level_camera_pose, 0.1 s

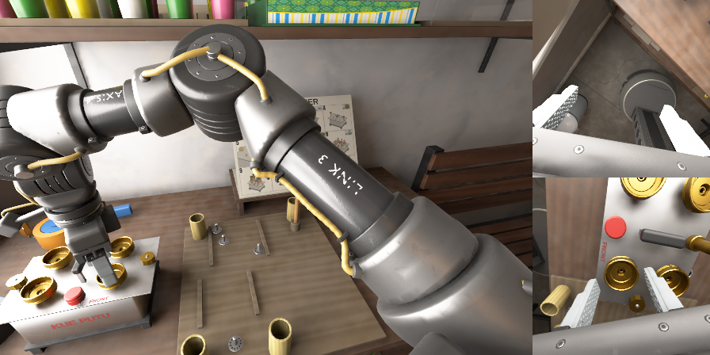R -295 377 302, 0 100 0, -61 0 79, 60. L -502 260 -57, 0 100 0, 76 0 65, 110. Base. Head -34 32. Camera 542, 0 52 85, 100 0 0
R426594325500600500439500579060 L375565236500600500576500565110 B500500500 E500500

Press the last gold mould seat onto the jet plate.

R426594325500600500439500579061
